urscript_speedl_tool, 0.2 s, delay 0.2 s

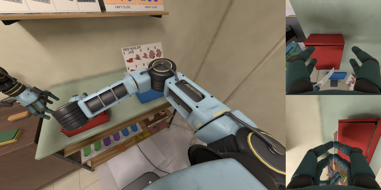R -285 360 317, -39 56 74, 26 83 -49, 0, tips 19 -4 130, 19 7 130, -19 5 130, -19 -6 130. L -463 397 308, 28 95 15, -46 0 89, 90, tips 19 53 131, 19 -53 131, -19 -53 131, -19 53 131. Base. Head -29 45. Camera 548, 1 70 72, 100 -2 0

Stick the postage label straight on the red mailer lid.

speedl(in_tool([0.000, 0.000, 0.000, 0.00, 0.00, 0.00]), a=5) # right
rq_move(255) # right
set_thumb([0.000, 0.000, 0.000]) # right
set_index([0.000, -0.007, -0.003]) # right
set_middle([0.000, 0.000, 0.000]) # right
set_ring([0.000, 0.000, 0.000]) # right
speedl(in_tool([-0.002, 0.000, 0.000, 0.00, 0.00, 0.00]), a=5) # left
rq_move(51) # left
set_thumb([0.000, 0.000, 0.000]) # left
set_index([0.000, 0.000, 0.000]) # left
set_middle([0.000, 0.000, 0.000]) # left
set_ring([0.000, 0.000, 0.000]) # left
set_base([0.000, 0.000, 0.00])
set_head([0.00, 0.00])
